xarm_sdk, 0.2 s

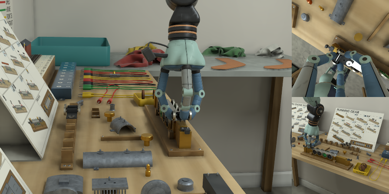R 354 218 75, -5 25 -97, 22 -94 -25, 25, tips 0 -20 146, 18 10 148, -17 10 147. Base. Camera 340 1053 304, 10 -97 -23, -99 -11 3
arm.set_servo_cartesian([354.1, 218.2, 74.6, -165.4, -0.6, 13.0])
arm.set_gripper_position(148)
arm.move_thumb(0.0, -19.9, 146.4)
arm.move_index(18.3, 10.5, 148.0)
arm.move_middle(-17.2, 10.4, 147.4)
base.move(0.0, 0.0, 0.0)

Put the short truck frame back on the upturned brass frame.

arm.set_servo_cartesian([354.1, 218.3, 70.6, -165.4, -0.6, 13.0])
arm.set_gripper_position(61)
arm.move_thumb(0.0, -17.7, 145.6)
arm.move_index(9.3, 8.6, 144.9)
arm.move_middle(-8.9, 8.1, 144.6)
